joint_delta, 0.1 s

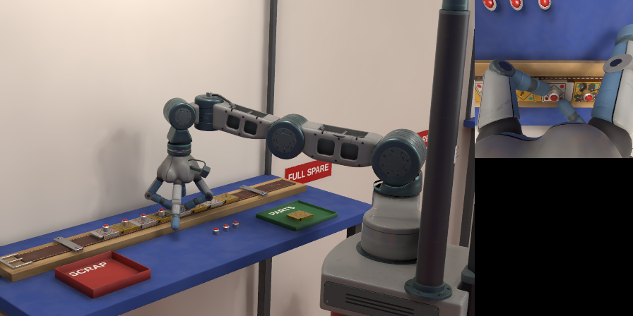R joints 74 -81 78 12 -38 90 17, 632 -47 22, 0 0 -100, 88 47 0, 26, tips 0 -22 127, 124 0 138, 0 22 127, -125 0 138. Torso joints 555. Base. Camera -378 1567 703, 45 -85 -27, -88 -47 2

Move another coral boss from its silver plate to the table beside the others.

R502498503496500500501501t500500500i500500500m500500500r500500500 B500500500
